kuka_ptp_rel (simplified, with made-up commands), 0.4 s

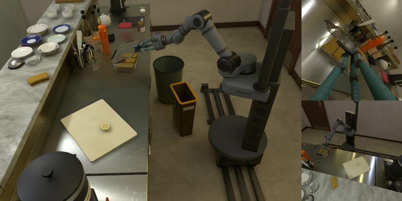R joints -60 80 38 104 116 48 -72, 764 67 904, 92 21 -33, 32 8 94, 16. Torso joints 580. Base. Camera 23 1463 1807, 32 -68 -66, -92 -38 -5

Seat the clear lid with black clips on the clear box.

PTP_REL {A1 1.32, A2 -1.87, A3 -0.47, A4 -0.43, A5 -0.92, A6 -3.36, A7 2.89}
GRIP(26.3)
